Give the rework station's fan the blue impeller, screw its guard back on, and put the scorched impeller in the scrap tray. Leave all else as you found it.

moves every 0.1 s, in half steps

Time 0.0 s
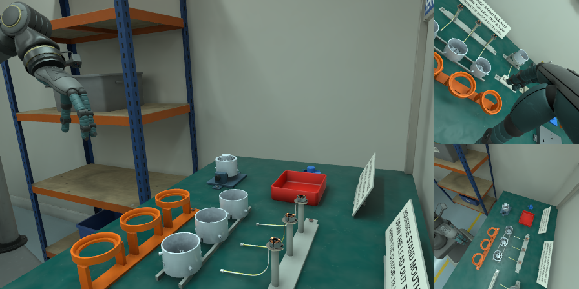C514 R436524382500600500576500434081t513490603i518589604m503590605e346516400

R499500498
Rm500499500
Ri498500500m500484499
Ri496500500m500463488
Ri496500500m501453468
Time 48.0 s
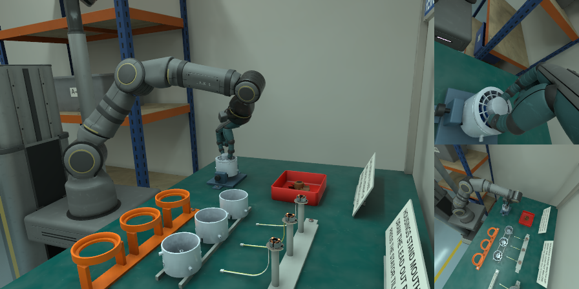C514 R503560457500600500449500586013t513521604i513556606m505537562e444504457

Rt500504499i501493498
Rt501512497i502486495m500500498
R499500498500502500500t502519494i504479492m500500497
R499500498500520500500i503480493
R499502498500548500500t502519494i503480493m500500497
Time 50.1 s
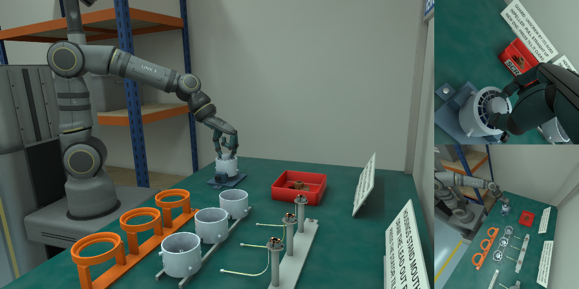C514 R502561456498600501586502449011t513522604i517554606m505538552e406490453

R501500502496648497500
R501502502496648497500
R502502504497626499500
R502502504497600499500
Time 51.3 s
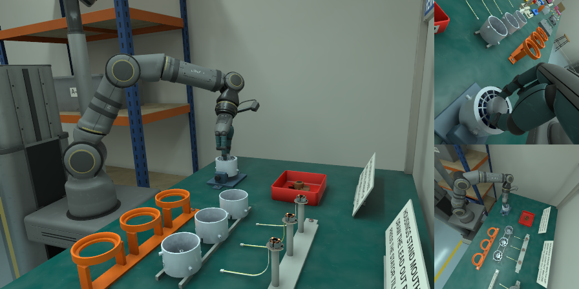C514 R502561456500600500458500409011t512523604i517554606m505538552e436499461

hold
hold
Rt507520493i502483494
Rt500517494i503483494
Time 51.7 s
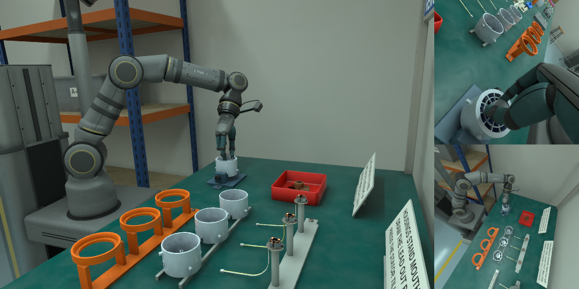C514 R503561456500600500454500411005t524528603i513552605m505538552e438500461

R498500505501498502500t497507498i501491497
R498498505501492502500t497498501i500499500
R498496505500488500500t498496501i500501500
R497496504t498495501i500501500
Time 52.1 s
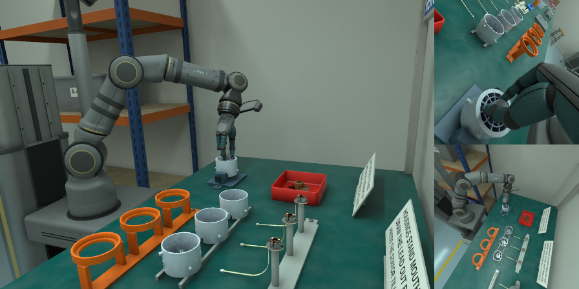C514 R503561456500600500456500410008t524526604i513555606m505538552e437500461

Ri500501500
Rt498496500i500501499
Rt496493500i500507499m500499503
Rt493494500i500507499m500499505
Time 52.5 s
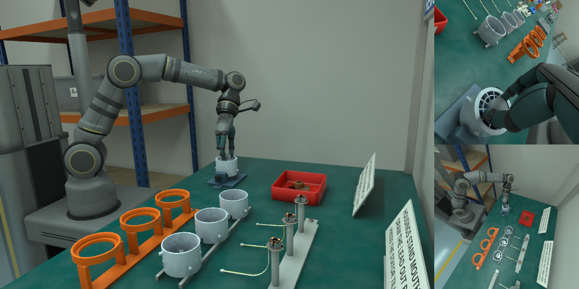C514 R502560456500600499458500409014t522521604i513557605m505538552e436499461

Rt493496500i500506500m500500505
R499498498502498499500t494498500i500501500m500500505
R499498498503482501500i500500501m500500505
R499498498501460502500
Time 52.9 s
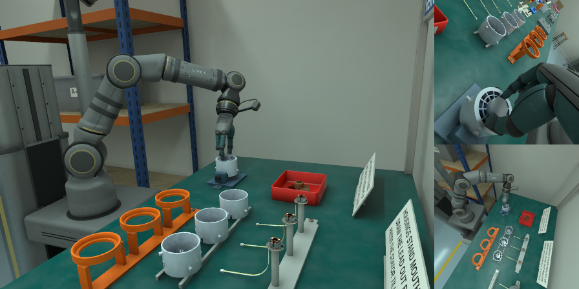C514 R502560456500600500460500408021t514516604i513563605m505537560e436499461

R501500497500430500500
R501498497500408500500i500499500m500500501
R501498497500404500500
R499498498500414500500t499502501i500497500m500500501
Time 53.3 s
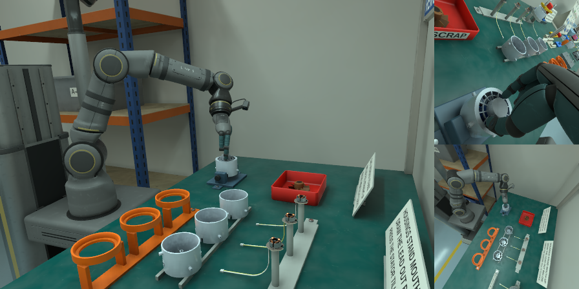C514 R502560456500600500501500400021t513516604i513563606m505537562e427495459

R500500500500442500500t499504501i500494500
R499502498t500505500i500494500
R501502497500488500500t500506500i500494500
Rt500506500i500494500
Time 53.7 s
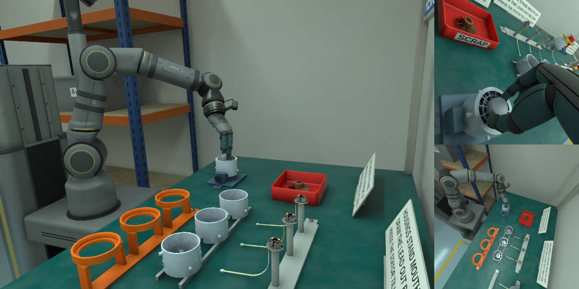C514 R502560456500600500526500403014t513521605i513557606m505537562e421493457

Rt500501500i500498500
Rt500507498i501492498m500500499
Rt501515495i502485495m500500497
Rt502521493i503480492
Rm500500497
R500500500500502500500t502521493i504480492m500500497
R500500500500516500500
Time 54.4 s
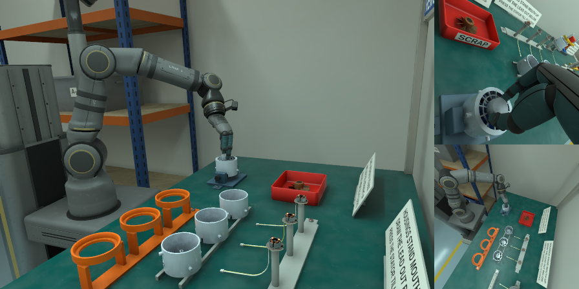C514 R502561456500600500526500404011t513522604i513554605m505537558e421493457

R500502500500532500500m500500497
R502502499500542500500
R502502499500546500500
R502502499500544500500m500500498
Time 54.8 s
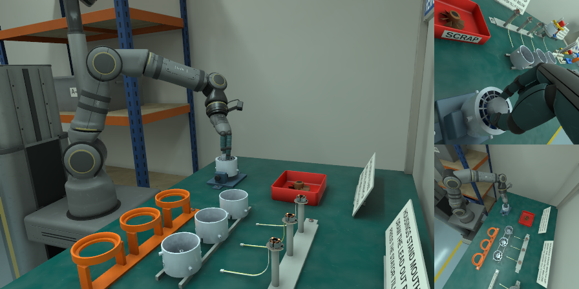C514 R502561456500600500508500400010t511523604i515555605m505537556e425494459

R502502499500542500500
R500502500500530500500t507520493m500500498
R500502500500518500500
hold
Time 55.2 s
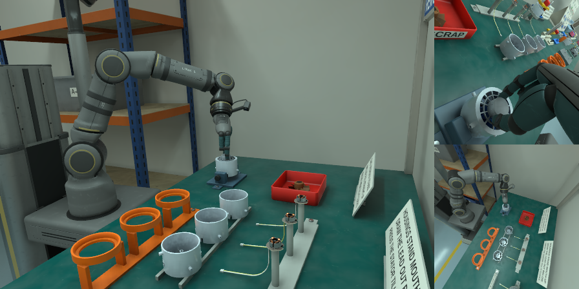C514 R503561456500600500490500401010t508523604i516554605m505537553e430496460

Rt510520493m500501499
hold
Rt512521493
R499500498500498500500t507512497i500488496
R499500498500490500500t501501500i500499500
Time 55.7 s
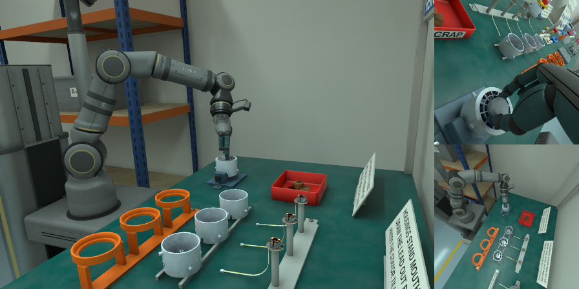C514 R502561456500600500489500401010t508523604i517554605m505538553e430496460

R500498500500484500500t500499500i500501500m500499500
R500498500500482500500t500499500i500501500
R499490498502486499500
R499474498503488501500t500499500
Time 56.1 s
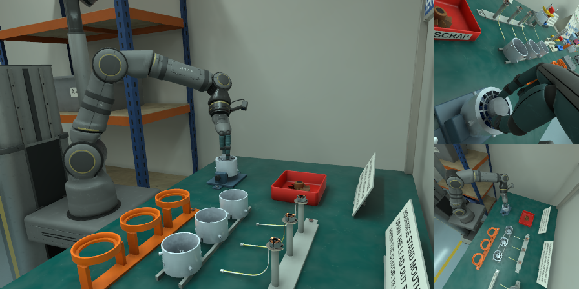C514 R502560456500600500498500400013t508521604i517557606m505537553e428495459

R496450497502488499500t501493500i500506500m500500502
R490424498500486500500t503488500i499514500m500500505
R474408497500484500500t503484501i497518500
R454402498500484500500t503487500m500500505
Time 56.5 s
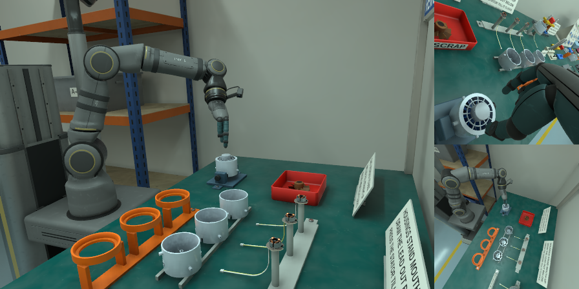C514 R500549456500600500506500400034t511508605i515572606m505537557e423493458

R443412497500486500500t502492500m500500505
R443430497500488500500i498502500
R456452497m500500503
hold
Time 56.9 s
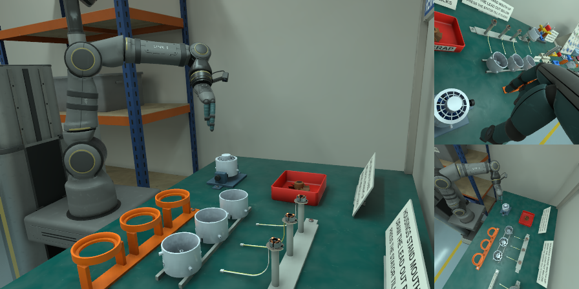C514 R493539456501600500512500401041t512503604i513576606m505537562e412491456

R490488498
hold
hold
hold
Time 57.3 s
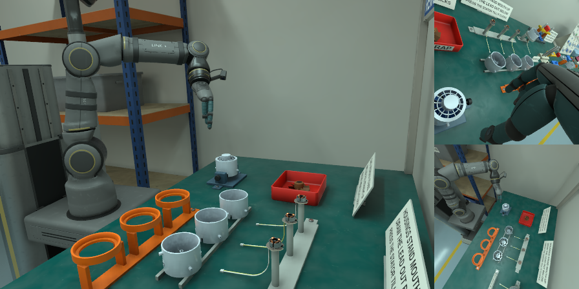C514 R491537456500600500512500401041t513503604i512576606m505537562e411491456

hold
hold
hold
R502500499
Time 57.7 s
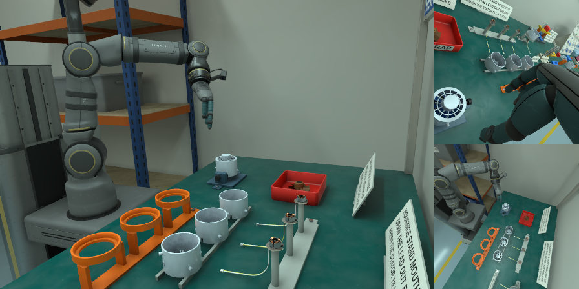C514 R491537456500600500512500401041t513503604i512576606m505537562e411491456

hold
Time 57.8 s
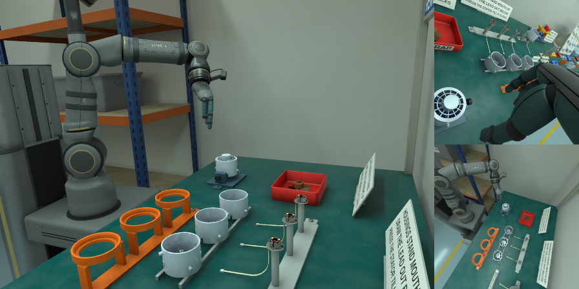C514 R491537456500600500512500401041t513503604i512576606m505537562e411491456

hold
hold
hold
hold
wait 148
done
